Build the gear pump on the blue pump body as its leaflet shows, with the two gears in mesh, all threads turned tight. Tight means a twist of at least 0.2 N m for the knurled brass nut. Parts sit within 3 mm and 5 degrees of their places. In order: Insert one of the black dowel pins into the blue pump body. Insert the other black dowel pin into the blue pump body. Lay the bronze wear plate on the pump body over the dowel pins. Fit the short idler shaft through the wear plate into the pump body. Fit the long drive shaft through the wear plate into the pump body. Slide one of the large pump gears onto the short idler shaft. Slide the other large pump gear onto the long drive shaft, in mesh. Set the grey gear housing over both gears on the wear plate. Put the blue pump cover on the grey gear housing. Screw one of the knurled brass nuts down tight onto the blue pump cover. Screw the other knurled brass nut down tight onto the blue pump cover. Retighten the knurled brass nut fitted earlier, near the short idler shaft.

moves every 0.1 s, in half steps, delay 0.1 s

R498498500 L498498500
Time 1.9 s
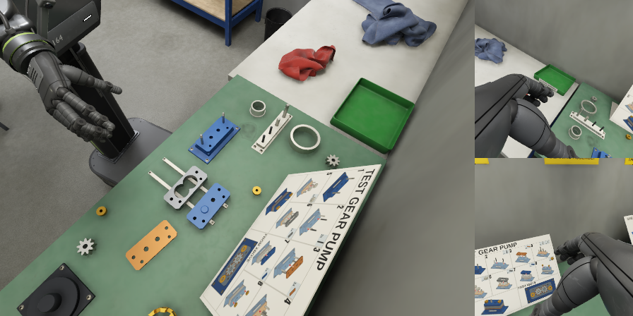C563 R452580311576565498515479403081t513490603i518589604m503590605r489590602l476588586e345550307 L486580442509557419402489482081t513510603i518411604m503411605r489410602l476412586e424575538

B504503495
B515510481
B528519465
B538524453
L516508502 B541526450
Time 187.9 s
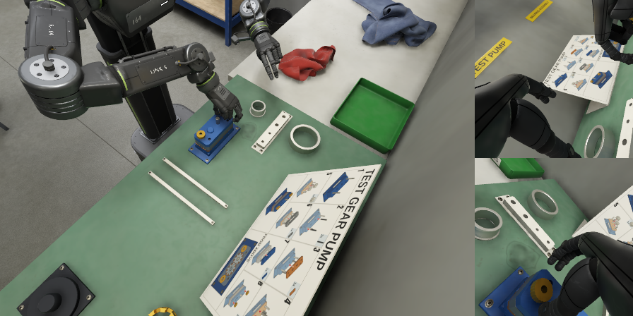C563 R499650364500600500589500454050t504504603i520566605m505567605r492534556l482533550e419589330 L532632389541572444501561579080t513507604i520415606m505414605r491466555l481466549e536582497

Rt507508501
Rt506510501
Rt504508500
Rt503509500
Rt503509500
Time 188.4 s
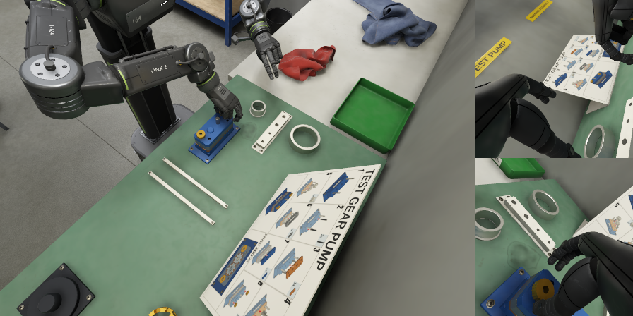C563 R499650364500600500589500454048t511506604i520566605m505567605r492534556l482533550e419589331 L532632389541572444501561579080t513507604i520415606m505414605r491466555l481466549e536582497

R504498502t503510500
R510498508t504511500
R516498510t504512500
R522498508t504514500
R526498500t504515499
R526500492t502517499
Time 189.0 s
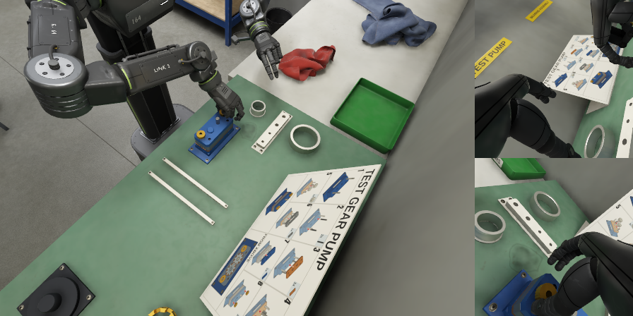C563 R501650366500600500589500454049t513505605i520566605m505567605r492534556l482533550e421589331 L532632389541572444501561579080t513507604i520415606m505414605r491466555l481466549e536582497

R520500482t499516498
R508500476t496511499
R496498474t495504499
R488498478t497493501
R482498484t498490501
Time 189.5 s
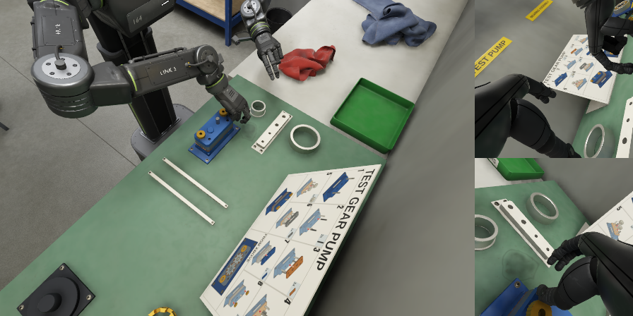C563 R505650362500600500589500454031t515523603i520566605m505567605r492534556l482533550e422589332 L533632389541572444501561579080t513507604i520415606m505414605r491466555l481466549e536582497

R478500494t499489501
R474500502t498488501
R472500510t498486501
R476500520t499483501
R484500528t502482501
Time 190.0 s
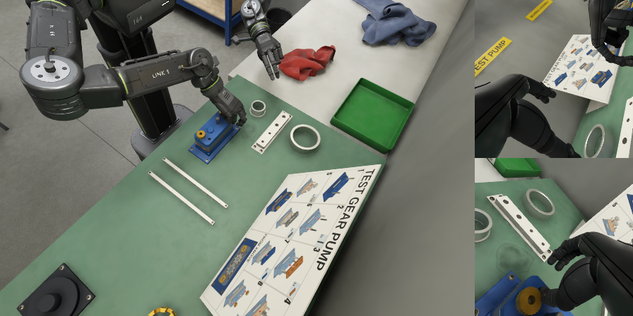C563 R502650360500600500589500454032t510522603i520566605m505567605r492534556l482533550e418589330 L533632389541572444501561579080t513507604i520415606m505414605r491466555l481466549e536582497

R496500530t505484501e516498504
R508500528t507491500e524496506
R516500520t506497500
R520500510t501506500
R520498500t499509500
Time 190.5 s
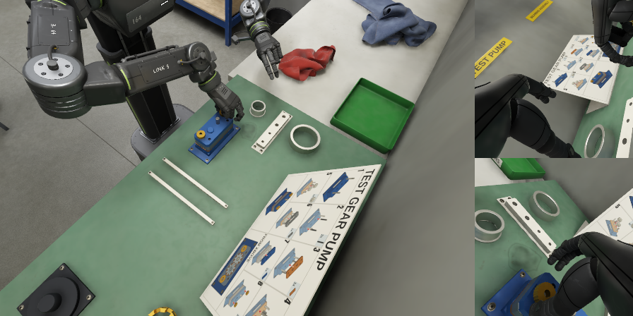C563 R501650365500600500589500454052t514502604i520566605m505567605r492534556l482533550e420589331 L533632389541572444501561579080t513507604i520415606m505414605r491466555l481466549e536582497

R518498492t499510500
R516498484t499513500
R510500478t497515500
R502500472t494516500
R490500472t492513499
